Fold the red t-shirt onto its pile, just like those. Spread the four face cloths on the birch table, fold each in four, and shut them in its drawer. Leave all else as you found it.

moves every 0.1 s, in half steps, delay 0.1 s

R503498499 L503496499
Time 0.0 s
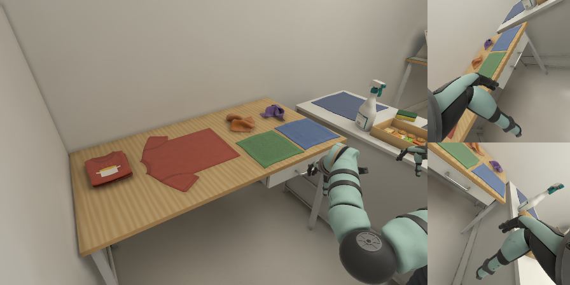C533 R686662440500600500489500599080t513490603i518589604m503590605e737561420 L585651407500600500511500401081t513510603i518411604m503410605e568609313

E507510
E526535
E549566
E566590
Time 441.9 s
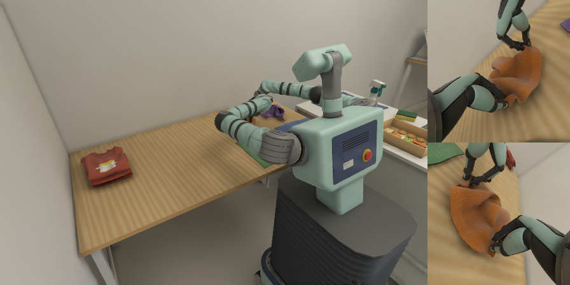C533 R548676592496598517402500480000t513532605i518544605m503541607e631630549 L540676555498600502573502432000t514467605i518454606m503455605e508629483

R504478495 L499480497
L499488497
R502494496
hold
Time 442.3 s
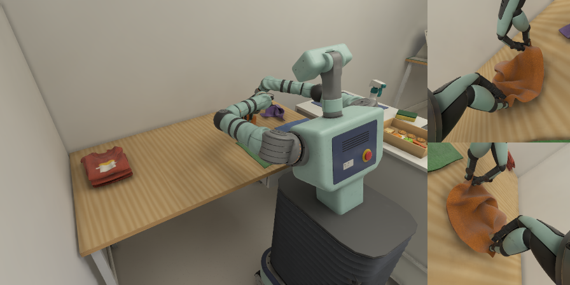C533 R548672592497598517402501480000t513532605i518544605m503541607e632628550 L540672555498600502572503430000t514467605i518454606m503455605e507627482

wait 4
R500500496
hold
hold
R502496496
hold
R502490496497502501500 L497492497501504503500
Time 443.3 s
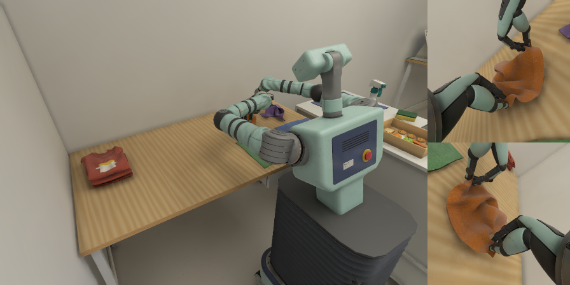C533 R548673592497598517402501480000t513532605i518544605m503541607e632628550 L540672555498600502572503430000t514467605i518454606m503455605e507627482

R503480497494506504500 L491482496503508503500
R503470497491510505500 L486474496505508504500
R503466497489512506500 L484470497505510504500
R505462498488514508500 L481468498505512504500
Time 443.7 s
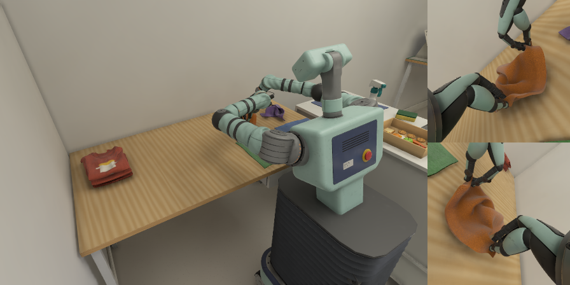C533 R548669591496599513401498484000t513532605i518544605m503541607e633627550 L538669555496600504568506427000t514467605i518454606m503455605e505626481

R506460496488514508500 L478466499506514505500
R506458496489516510500 L477464498508514506500
R504456495491518511500 L475462497508516506500
R506456496492518512500 L475458497508516506500
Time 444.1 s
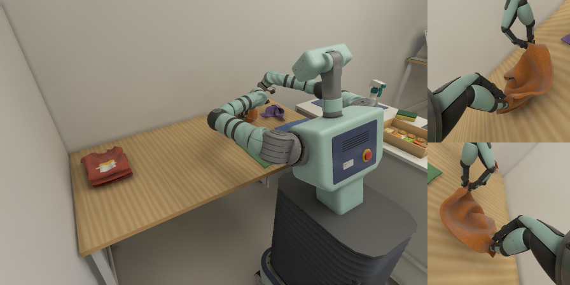C533 R549661591490599505401490496000t513532605i518544605m503541607e637624551 L533662555492599510560512421000t514467605i518454606m503455605e500623477

R504454495494518513500e522482504 L474458499508516506500
R503454495498520514500e525478503 L471458500510516507500
R503456495500522513500 L470458499512516508500
R503458493502522514500 L467458500513518506500
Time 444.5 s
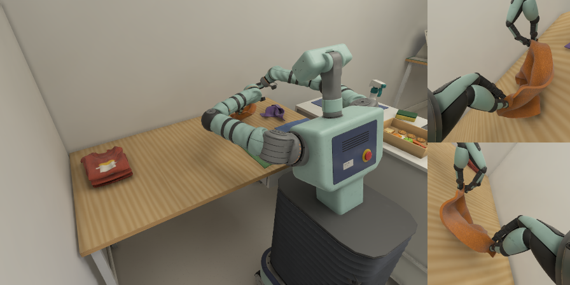C533 R550652591481598503403481512000t512532605i518544605m503541607e644619552 L527654556489598517549520415000t514467605i518453606m503455605e494621471

R503460493502524514500 L464458501511518505500
R502460492503524512500 L462458500513516506500
R502460492505524513500 L462458500515516505500
R502460492506524516500 L463458503514516504500
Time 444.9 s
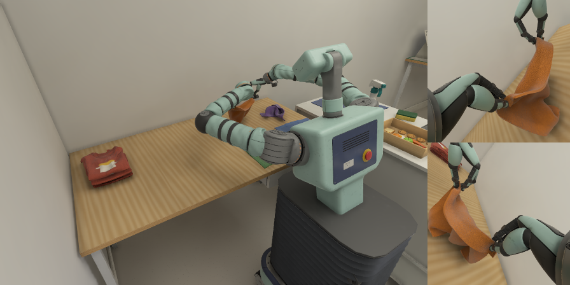C533 R550643590472596509409471529000t512532605i518544605m503541607e651614552 L519645557488595528536531412000t514467605i518453606m503455605e488619464

R502460492507524514500 L465458504514516504500
R500458491507524514500 L470458504515516505500
R499460493507522514500 L473458505515516505500
R501460494508520512500 L478458505514514502500t503464479
